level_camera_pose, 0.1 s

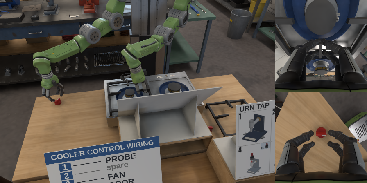R -502 821 887, 0 100 0, 57 0 82, 38, tips 18 -27 147, 18 27 146, -18 27 146, -18 -27 147. L 18 742 847, 21 98 5, -15 -2 99, 0, tips 19 6 145, 18 -5 146, -18 -12 146, -18 11 146. Base. Camera 880, 0 66 75, 100 1 0
R375705472500600500557500582038t500500500i500500500m500500500r500500500 L505686462521598505485498599000t500500500i500500500m500500500r500500500 B500500500

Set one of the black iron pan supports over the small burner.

L505686462521598505485498599009t500510500i500488499m500491500r500508499
